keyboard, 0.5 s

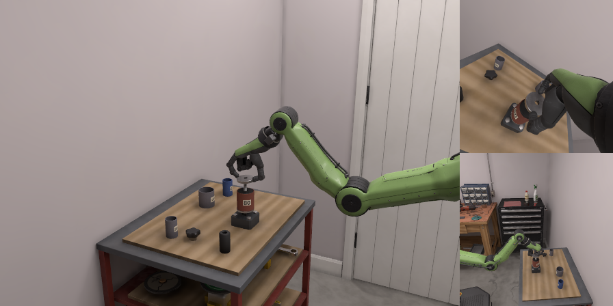R 42 490 1248, -3 100 1, -87 -3 49, 29, tips 16 17 110, 16 77 111, 6 45 63, -10 43 56. Base. Camera 647, 0 31 95, 100 1 0

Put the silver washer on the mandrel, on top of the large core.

> f22 k1 e3 j4 x15
